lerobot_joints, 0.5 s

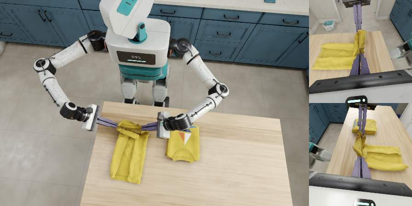R joints 89 51 -86 97 125 -62 -47, 481 -82 120, -1 72 -69, 100 -6 -8, 3. L joints 70 47 -59 98 110 -74 -39, 479 80 121, -1 -72 -69, -100 -6 7, 4. Torso joints 317. Base. Camera 771 170 1155, -40 -5 -92, -11 99 0
{"right_j1.pos": 89.2, "right_j2.pos": 50.8, "right_j3.pos": -85.7, "right_j4.pos": 96.7, "right_j5.pos": 125.0, "right_j6.pos": -62.5, "right_j7.pos": -46.8, "right_grip.pos": 2, "left_j1.pos": 69.9, "left_j2.pos": 46.8, "left_j3.pos": -58.8, "left_j4.pos": 97.5, "left_j5.pos": 110.3, "left_j6.pos": -74.2, "left_j7.pos": -39.1, "left_grip.pos": 3, "t1.pos": 316.9, "forward.pos": 0.0, "left.pos": 0.0, "turn_left.pos": 0.0}

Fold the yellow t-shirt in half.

{"right_j1.pos": 90.1, "right_j2.pos": 47.1, "right_j3.pos": -87.9, "right_j4.pos": 87.3, "right_j5.pos": 129.4, "right_j6.pos": -61.8, "right_j7.pos": -34.9, "right_grip.pos": 0, "left_j1.pos": 72.2, "left_j2.pos": 43.9, "left_j3.pos": -60.9, "left_j4.pos": 88.6, "left_j5.pos": 112.2, "left_j6.pos": -72.7, "left_j7.pos": -25.8, "left_grip.pos": 0, "t1.pos": 314.7, "forward.pos": -0.1, "left.pos": 0.0, "turn_left.pos": 0.0}
